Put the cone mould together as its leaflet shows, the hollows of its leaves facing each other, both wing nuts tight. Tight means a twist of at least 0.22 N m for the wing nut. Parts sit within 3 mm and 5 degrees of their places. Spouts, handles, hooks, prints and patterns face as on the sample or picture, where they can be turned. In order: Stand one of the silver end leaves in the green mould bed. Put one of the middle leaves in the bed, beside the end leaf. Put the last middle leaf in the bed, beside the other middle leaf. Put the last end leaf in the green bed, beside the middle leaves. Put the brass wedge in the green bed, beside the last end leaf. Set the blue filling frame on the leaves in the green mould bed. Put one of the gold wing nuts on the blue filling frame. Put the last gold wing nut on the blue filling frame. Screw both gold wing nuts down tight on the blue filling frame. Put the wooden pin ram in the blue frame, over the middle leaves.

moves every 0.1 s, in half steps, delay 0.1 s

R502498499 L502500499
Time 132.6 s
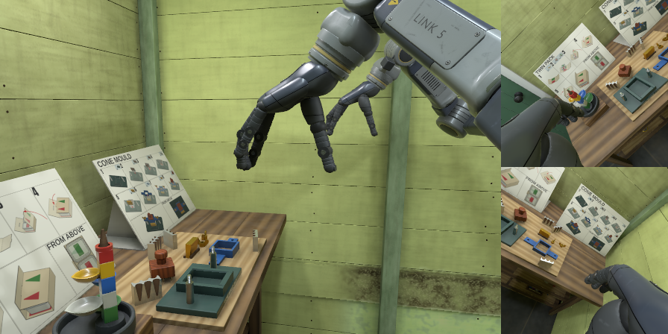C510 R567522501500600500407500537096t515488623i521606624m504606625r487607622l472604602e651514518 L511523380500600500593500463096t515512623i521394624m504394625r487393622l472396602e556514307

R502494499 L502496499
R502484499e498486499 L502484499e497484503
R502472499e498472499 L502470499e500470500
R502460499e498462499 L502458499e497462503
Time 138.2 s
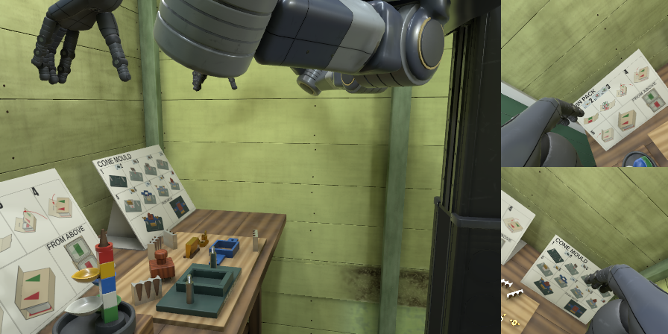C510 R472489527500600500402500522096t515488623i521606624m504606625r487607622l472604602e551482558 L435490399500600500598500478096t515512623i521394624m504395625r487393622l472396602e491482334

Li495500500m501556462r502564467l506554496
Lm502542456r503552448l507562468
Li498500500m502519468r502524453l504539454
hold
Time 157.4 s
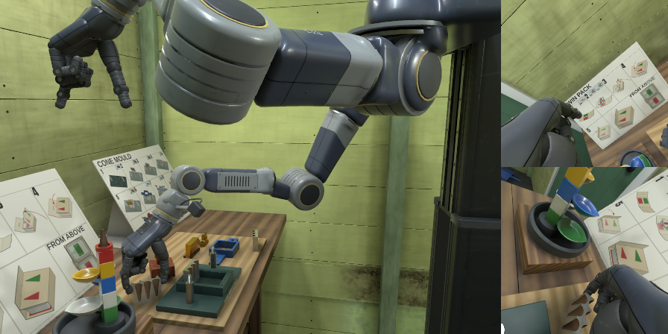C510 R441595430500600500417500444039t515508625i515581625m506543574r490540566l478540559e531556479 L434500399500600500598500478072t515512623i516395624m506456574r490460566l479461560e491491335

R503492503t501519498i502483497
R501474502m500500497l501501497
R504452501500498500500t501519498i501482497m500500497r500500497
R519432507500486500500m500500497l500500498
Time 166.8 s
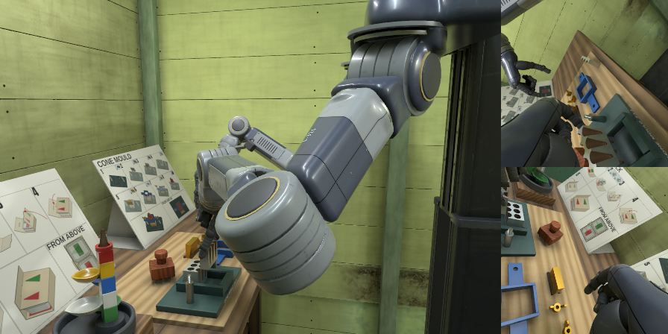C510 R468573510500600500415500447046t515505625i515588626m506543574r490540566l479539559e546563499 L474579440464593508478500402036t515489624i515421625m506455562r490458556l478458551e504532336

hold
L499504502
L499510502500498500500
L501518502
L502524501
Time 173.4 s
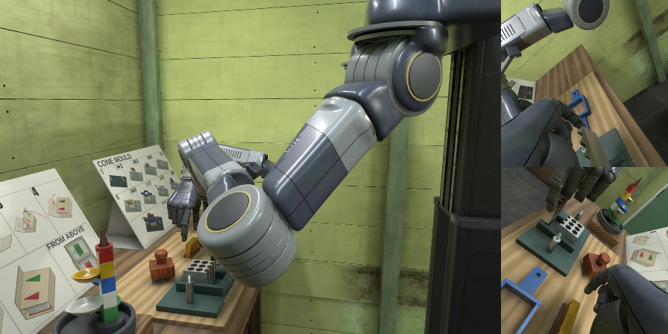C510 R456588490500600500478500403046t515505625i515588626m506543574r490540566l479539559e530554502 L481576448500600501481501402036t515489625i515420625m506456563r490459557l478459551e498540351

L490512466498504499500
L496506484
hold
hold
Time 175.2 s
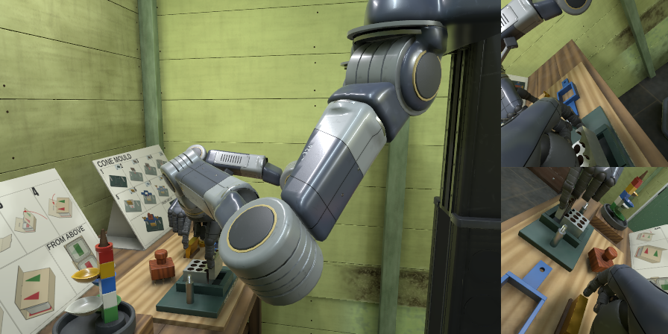C510 R456594490500600500477500403038t515509625i515582626m506543574r490540566l479539559e531555502 L478585439501600500477500403034t515486624i513419625m506455563r490457556l478458551e504542347

R502506501t500503500i500495500 L498524499
Rt500504500i500495500 L498518501
Rt501506499i501493499 L497514503
Rt502524496i503477495m500500498r500501498l500500498 L499510502
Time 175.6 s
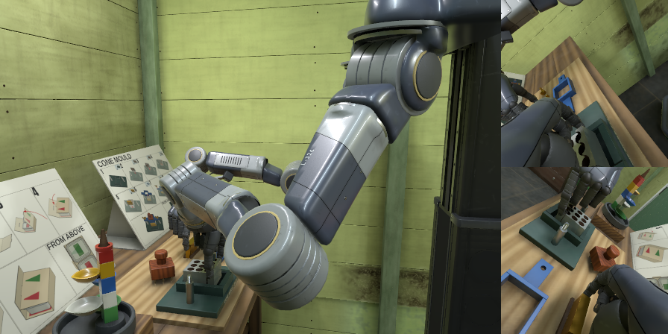C510 R456596490500600500478500403035t515511625i515579626m506543574r490540566l479539559e532555502 L477590439501600500477500403034t515486624i513419625m506455563r490457556l478458551e505544348

Rt504539490i505463488m500500497r500500497 L499506502t502466491i506536490
R502496501t503544487i505459485m500500497l501500497 L501504502t500488499i502513499
R502490499t504545486i505457484m500500497r500500497 L502502501t500501500i500499500
R503472497m500500497r500500497l501501497 Lt500501500i499497500
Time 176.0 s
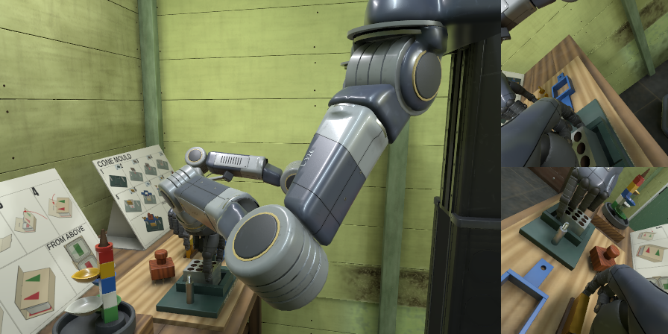C510 R456596490500600500477500403032t515513624i517577625m506543571r491540563l479539557e532555502 L477592439501600500477500403036t514488624i514419625m506455563r490457556l478458551e505544348

R506450491m500500497 L502492499t500502500i499496500
R512428478m500500497r500500497l500500498 L502472501t500503500i499496500
R521420460m500500497l500500498 L499448498500498500500t501508499i501493500m500501505r500502504l500501504e481478493
R530430440m500500497r499500497l500500498 L483430487500486500500t501513499i502487500m500500506r500501504l500501503e482472483
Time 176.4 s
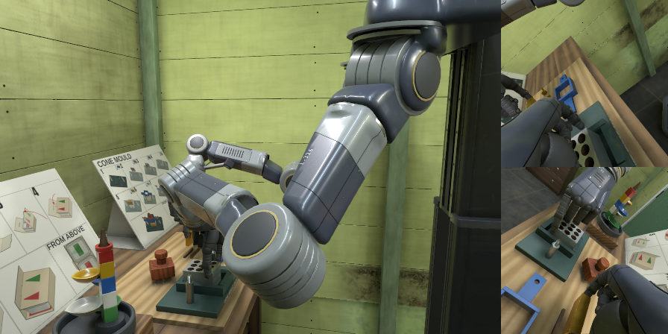C510 R457584486500600500477500403032t515514624i514578625m506543567r491540560l479540554e531555502 L477588440501600500477500403041t514491624i513415625m506455563r490457556l478458551e505544348

R536446425 L464426474500470500500t501510500i502491500m500500506r500502507l501502506e492474477
R538470419m500501498r500501498l500501499 L441444457500452500500t500505500i501496500m500500506l500500503e508484471
R540490418 L423468447500438500500m500501505r500500504l500500503e518492472
R541500416 L415486444500432500500m500501504r500500502l500500502e521500477
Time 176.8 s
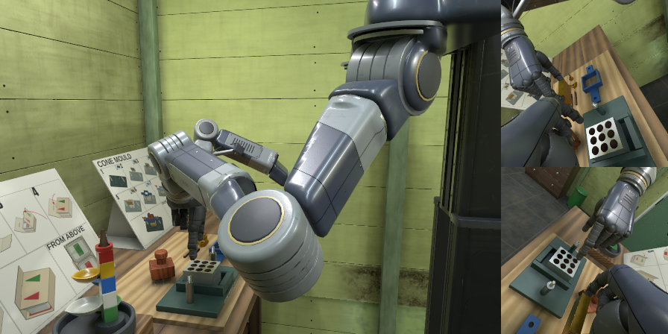C510 R465574470500600500477500403032t515514624i514578625m506544564r490541557l479540552e534558497 L466574432501600500506500400057t515502624i515405625m506456571r490460563l478460556e504539343

R540498418m500501499r499501499l500501499 L417496447499434502500r500500502e519502484
R540498420 L433500457499446502500r500500502e512504493
R540500420 L454500469499460502500r500500502l500500501e505502497
R538506425r500502499 L477500484500480500500
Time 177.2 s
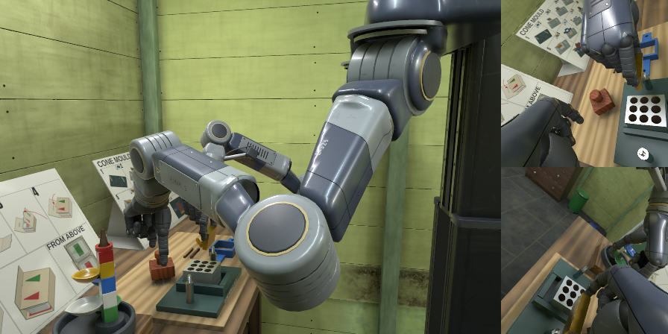C510 R474575451500600500477500403033t515514624i514578625m506545563r490542556l478541551e540561491 L450573421500600500549500413056t515502624i515405625m506456574r490459565l478460558e508539339

R533512436 L495498497499494502500
R524520455 Ll501501501
R515522473 L503498503
R507514489
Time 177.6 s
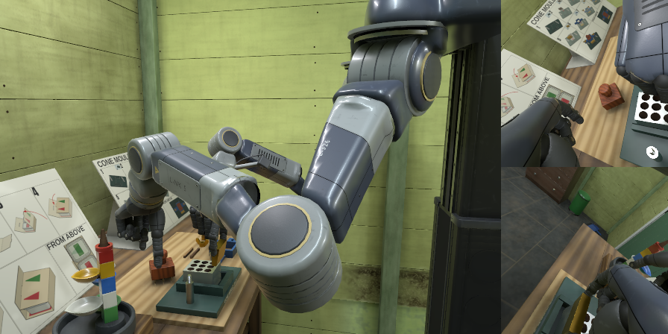C510 R480578439500600500478500403033t515514624i514578625m506545563r490543556l478542551e545564488 L448573420500600500554500416056t515502624i515405625m506456574r490459566l479461559e508539339

hold
hold
hold
R504496501
hold
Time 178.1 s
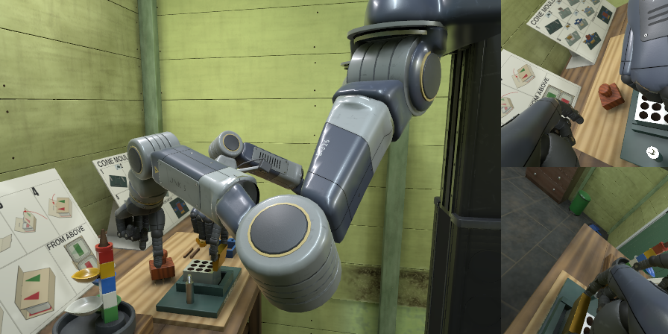C510 R480580438500600500477500403033t515514624i514578625m506545563r490543556l478542551e546564487 L447573420500600500554500416056t515502624i515405625m506456574r490459566l479461560e508539339

L504498501
hold
hold
R501506502501498496500
R503514503500498494500 L503498503
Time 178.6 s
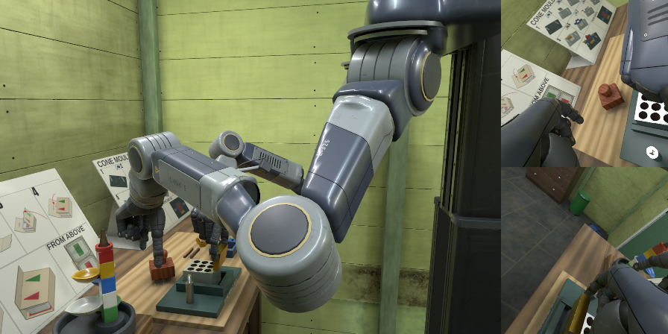C510 R480580438501600500478500403033t515514624i514578625m506545563r490543556l478542551e546564487 L448573420500600500554500416056t515502624i515405625m506456574r490459566l479461560e508539339

R503516503
R501518502
R501520502
R502520501
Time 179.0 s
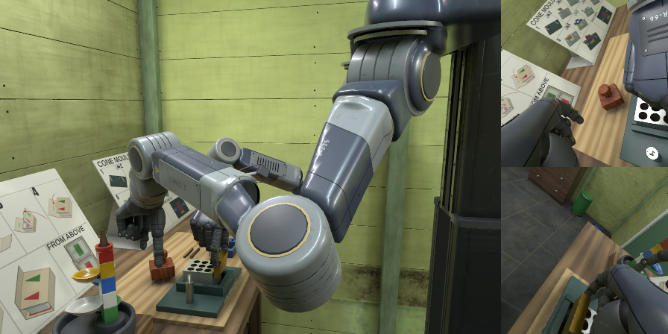C510 R480584438503600500478501402033t515514624i514578625m506545563r490543556l478542551e546564487 L448573420500600500554500416056t515502624i515405625m506456574r490459566l479461560e508539339

R499518502
R499514502
R499510502
R499512502 L502500501
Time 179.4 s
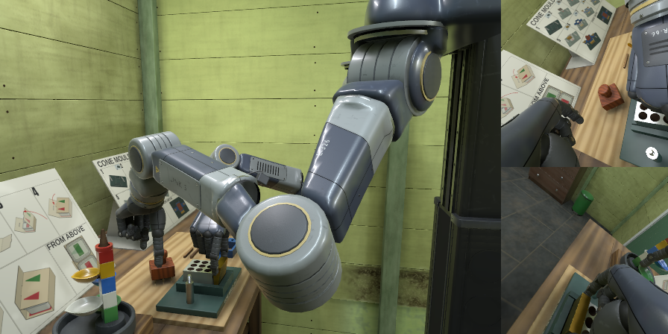C510 R480588438503600500478500402033t515514624i514578625m506545563r490543556l478542551e548565487 L448573420500600500554500416056t515502624i515405625m506456574r490459566l479461560e508539339

R499514502
R499514502
hold
hold
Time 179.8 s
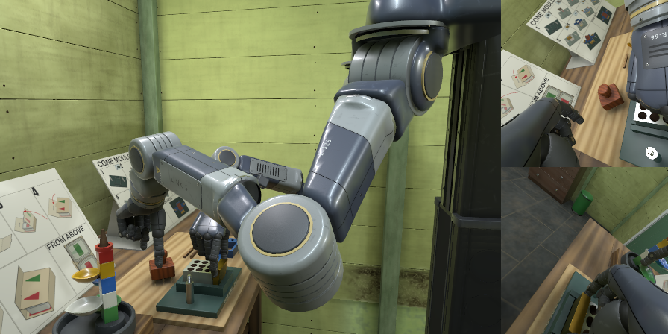C510 R480589438503600500478500402033t516514624i514577625m506545563r490543556l478542551e548565487 L448573420500600500554500416056t515502624i515405625m506456574r490459566l479461560e508539339

Rt502544486
L502498501
R501508502
R501512502
R499518502
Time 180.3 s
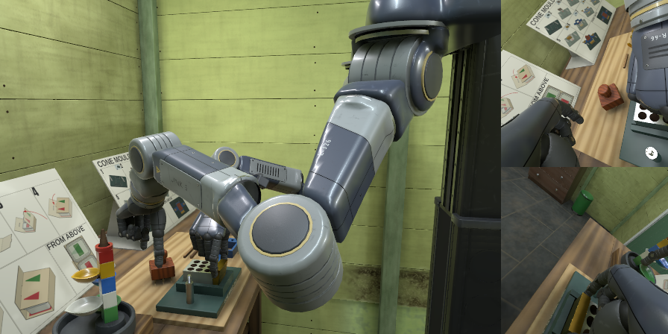C510 R480589438503600500478500402033t516514624i514578625m506545563r490543556l478542551e548565487 L448573420500600500554500416056t515502624i515405625m506456574r490459566l479461560e508539339

R498522501
R499522504
R499522504
R499520502
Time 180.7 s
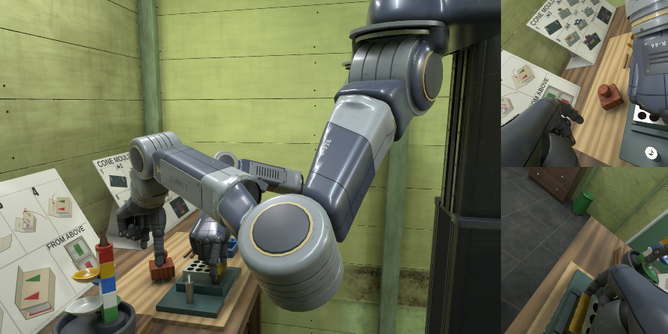C510 R479592438503600499479500402033t516514624i515578625m506545563r490543556l478542551e548565487 L448573420500600500554500416056t515502624i515405625m506456574r490459566l479461560e508539339

R499516502
R499516502t500534491i504466490
R501510502t500512499i502488499
R503502503t500499500i500501500
R503500503t501498500i501502500
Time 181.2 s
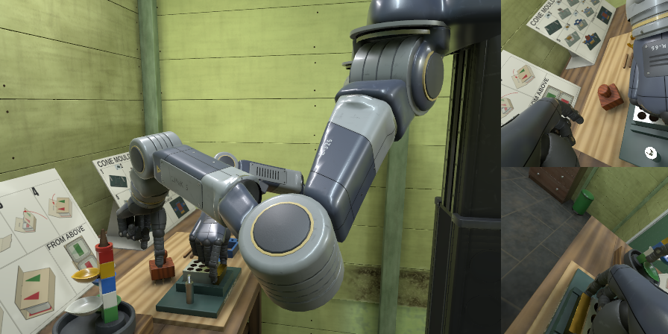C510 R479592438503600500479500402033t515513624i514578625m506545563r490543556l478542551e549565487 L448573420500600500554500416056t515502624i515405625m506456574r490459566l479461560e508539339

R506496502t500497500i500503500
R506474502t500497500i500503500
R506450502t499506500i500500501m500498511r500497510l501498509 L504498501500500500500
R504430507500502500500t499513500 L504498501
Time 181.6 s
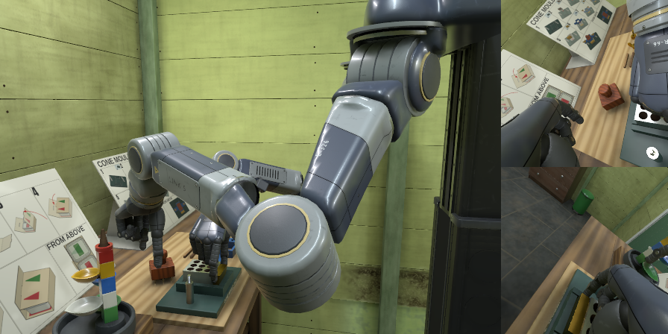C510 R480590439503600500478501402039t516510624i515581625m506545563r490543556l478542551e548565487 L448573420500600500554500416056t515502624i515405625m506456574r490459566l479461560e508539339

R504424518500506500500i500499500 L503498503
R507440537500514500500t500506499i501492499m500501503l500500502 L506498510500498500500
R512462555500520500500t502520495i503474494m500501498r500500498l500500498 L511500521500494500500
R515482576500526500500t500502500i500495500m500500501r500500501l500499500 L520500542500488500500
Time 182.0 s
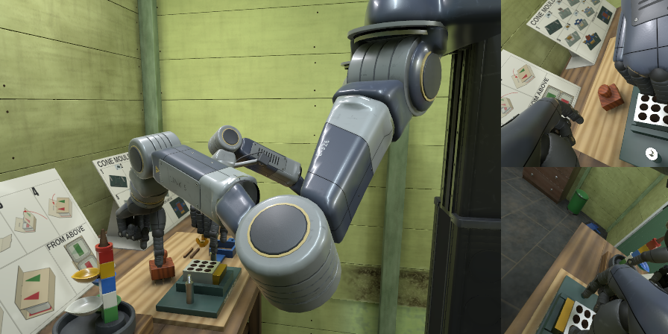C510 R480576443503600500473501404025t515521624i515579625m506543574r490540566l479539560e545564488 L448573421500600500554500416056t515502624i515405625m506456574r490459566l479461560e508539339

R517494591500532500500i499498501m500500501r500500501 L529498562500482500500
R519500600500536500500t500505499i500494499m500500501r500500501l501500500 L537498580500478500500
R518500604502538501500t499497501i499500501l500501500 L542500592500474500500
R517500606502538501500t500497501 L543500596500470500500e462512575
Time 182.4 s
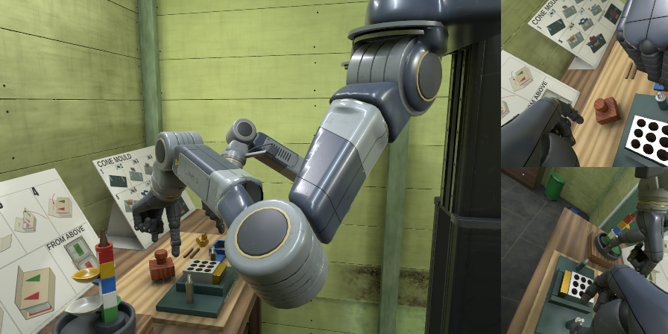C510 R483573462502600499451500413014t515527624i516568625m506543574r490540566l479539559e554567490 L453573434500600500564500423056t515502624i515405625m506456574r490459566l479461560e504542346

R520500605502538501500m500500501r500500501l500500501 L543498596500470500500e460506582
R520500605502538501500 L543498596500472500500e463504594
R518498604502538501500 L543500596500470500500e469500601
R518500604502538501500 L545500597499470502500e473494609
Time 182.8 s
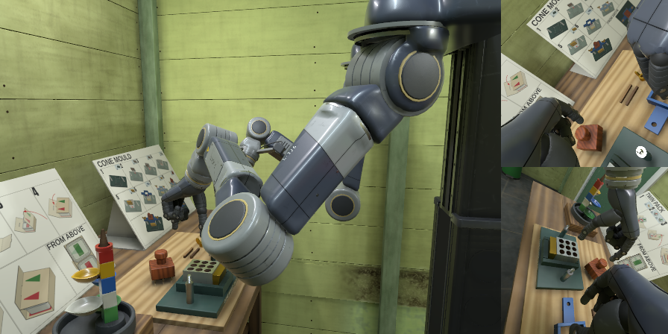C510 R487573485501600499427500431017t515524625i515569626m507544574r490540566l479539560e561568490 L462573455501600500580499439056t515502624i515405625m506456574r490459566l479461560e496544364

R518500604502538501500 L543500596499472502500e480490613
R518500604502538501500 L543514596502472501500e491490611
R518498602502536501500 L543530594502472501500e505492607
R518498598502536501500 L539554581500476500500e519498592
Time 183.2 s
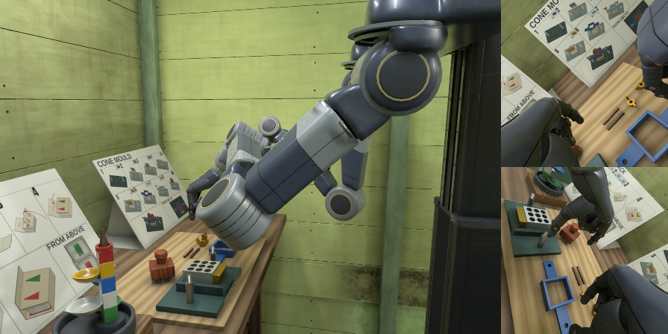C510 R490574509501600499410500456018t515524625i515569626m507544575r490540566l479539560e562568490 L471575477500600500591500459056t515502624i515405625m506456574r490459566l479461560e492542389

R517498591502534501500 L533572564500480500500e528504574
R515498576502528501500 L524570544502486501500e526508548
R509498558502522501500 L514554524502492501500
R507498537502516501500 L506530510
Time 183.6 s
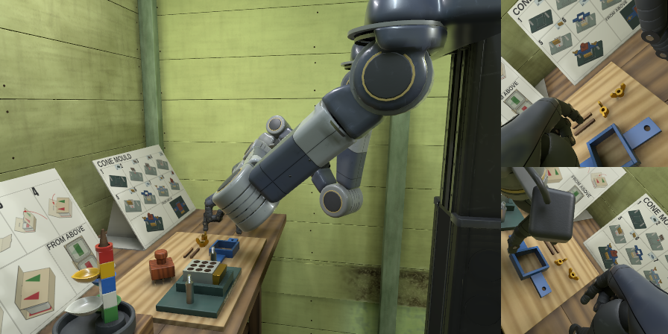C510 R494573530500600499402500479018t515524625i515569626m507544575r490540566l479539560e560567493 L478589492500600499596500474056t515502624i515405625m506456574r490459566l479461560e497543406

R505498520500510500500 L502508501
hold
R502498501
hold
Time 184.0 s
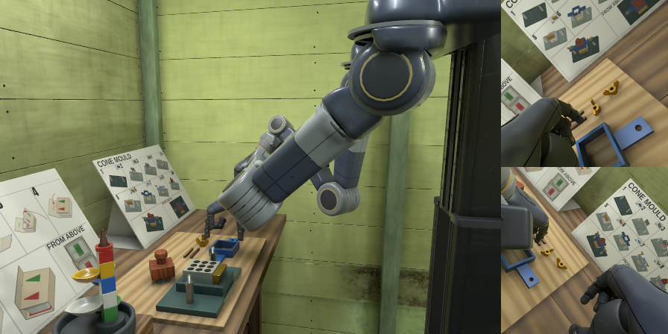C510 R495573536500600499401500488018t515524625i515569626m507544575r490540566l479539560e559567495 L478593493500600500597500475056t515502624i515405625m506456574r490459566l479461560e498543408

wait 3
R501498496 L501498496
R502498494 L499498496
hold
hold
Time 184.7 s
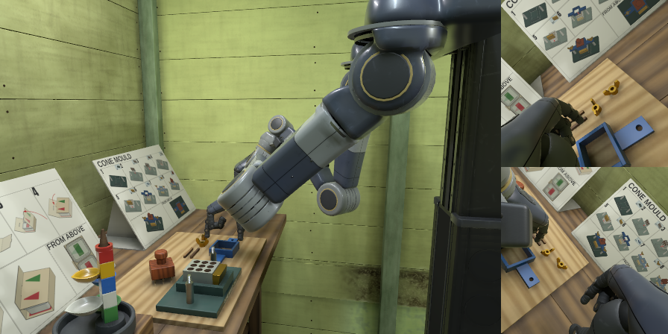C510 R495573535500600500401500487018t515524625i515569626m507544575r490540566l479539560e559567495 L478593493500600500597500475056t515502624i515405625m506456574r490459566l479461560e498543407

hold
L503508497
L505518497t500494500i500504500
L503524497t500493500i500505500
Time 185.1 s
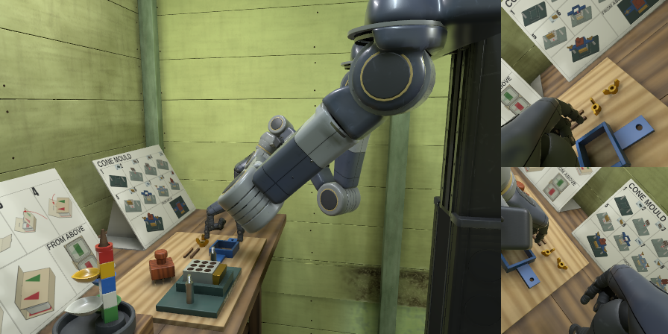C510 R495573535500600500401500487018t515524625i515569626m507544575r490540566l479539560e559567494 L478594493500600500597500475056t515501624i515405625m506456574r490459566l479461560e498544407

L503524497t500493500i500505500
L501520496t500493500i500505500
L501516498t500494500i500505500
L501510498t500499500i500505500
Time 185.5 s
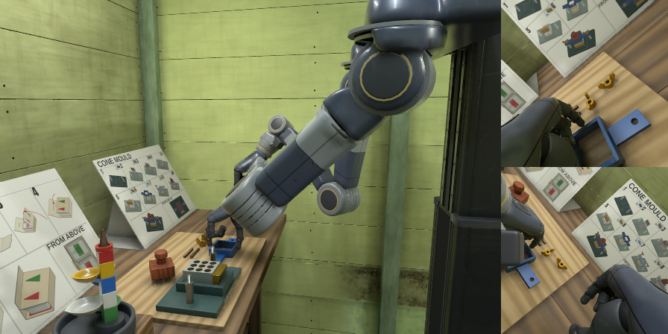C510 R495573535500600500401500487018t515524625i515569626m507544575r490540566l479539560e559567494 L478599493500600500597500475045t515494624i515412625m506456574r490459566l479461560e500545407

L501506498t500499500i500501500
Lt501489500i501510500m500500499r500500499l500500499
Lt501478499i502519499m500500497r500500497l500500497
L502496499t501470497i502526497
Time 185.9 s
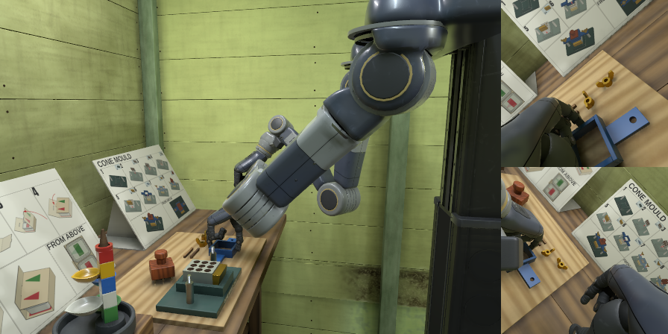C510 R495573535500600500401500487018t515524625i515569626m507544575r490540566l479539560e559567494 L478600493500600500597500475043t515493624i515414625m506456574r490459566l479461559e500546407

L501492498m500500497r500500497
L501474498t502471496i502527496m500500497r500500497l501499497
L501452496t502472496m500500497
L502432494m500500497r500500497e479480501
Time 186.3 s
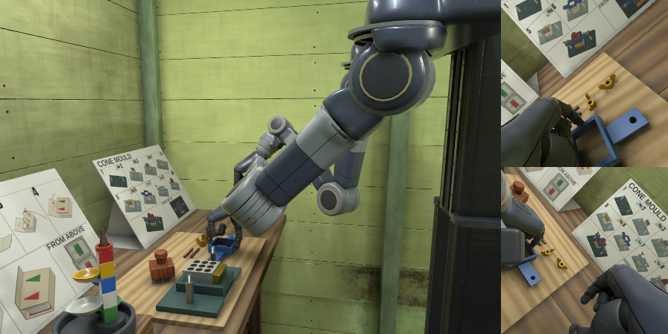C510 R494573535500600499401500487018t515524625i515569626m507544575r490540566l479539560e559567494 L478597493500600500597500475041t515491624i515414625m506456569r490460562l479460555e500545407

R499500496 L499418489m500500497r500500497l500500498e476476498
R486506490502504501500 L496422470e478486482
R472516482502508501500 L492436446m500500497r500499497l500500498e482498460
R450530470500512500500 L489462423500498500500e490512437
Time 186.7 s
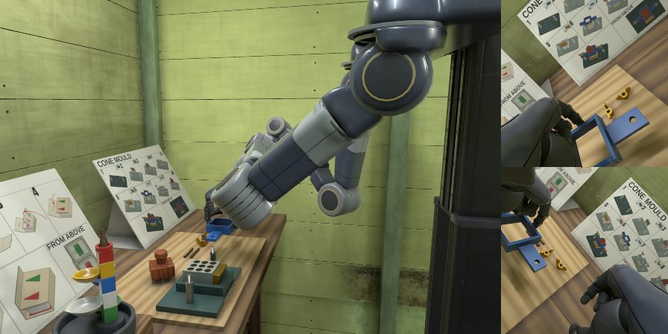C510 R492575534500600500401500490018t515524625i515569626m507544575r490540566l479539560e559567494 L477581488500600500597500475041t515491625i515415625m506456566r491460559l479460553e495542405

R432542461500516500500 L487486408e500522421
R423548457500518500500 L484498403m500499498r499499499l500499499e509526413
R421548456502518501500 L484498403500498500500e515524411
R420548458502518501500 L486498403e523522413
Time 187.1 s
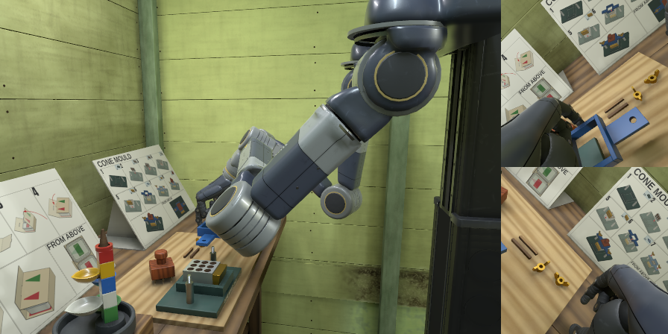C510 R477584526501600500400501502018t515524625i515569626m507544575r490540566l479539560e560568491 L474577468500600500597500476041t515491625i515415625m506456564r490458557l479460552e495546388

R423546461501518502500 L486500405498498499500r500499499l500499499e531520415
R442534468501514502500 L485504409e536516419
R462522478499510502500 L487508416500498500500e538514425
R482510489 L492510438e531510444
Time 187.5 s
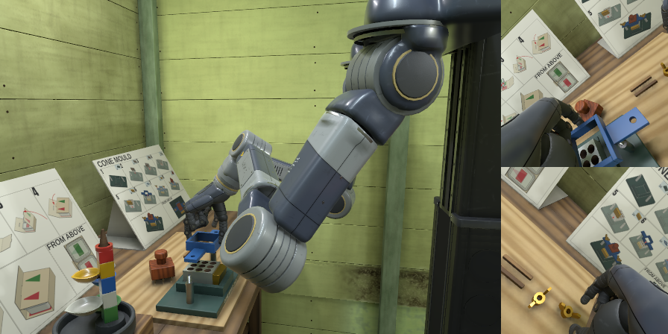C510 R462593519501600500401501513018t515524625i515569626m507544575r490540566l479539560e557567491 L471578448500600500597500477041t515491625i515415625m506455563r490457556l478458551e502551369

L496510462
L498506483
hold
hold
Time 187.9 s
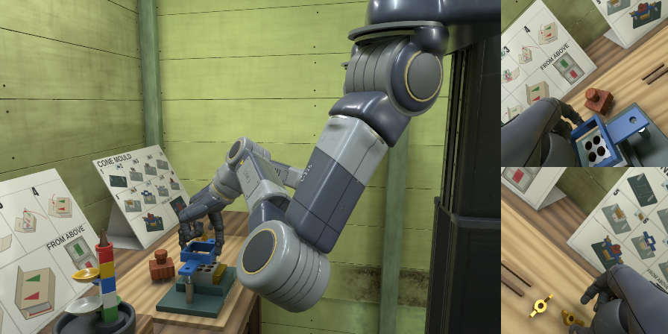C510 R461594518500600500401500514018t515524625i515569626m507544575r490540566l479539560e556567491 L470580441500600501597500478041t515491625i515415625m506455563r490457556l478458551e508553360

hold
L502498499
hold
R502500501
R503500503
